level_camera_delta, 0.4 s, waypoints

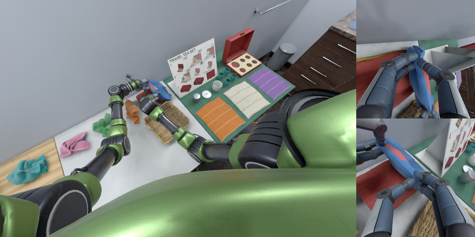R -160 689 519, 27 55 79, 95 -29 -12, 0, tips 0 -7 142, 12 4 147, -12 -3 143. L -235 690 619, 38 63 68, 74 -64 18, 0, tips 0 9 145, 12 -4 146, -12 -4 146. Base. Camera 1602, 0 90 44, 100 0 0

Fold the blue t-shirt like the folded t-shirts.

R483510490500501500501t500521488i500478487m500486491 L484510492500501499500t500473484i500520488m500520489 B500500500
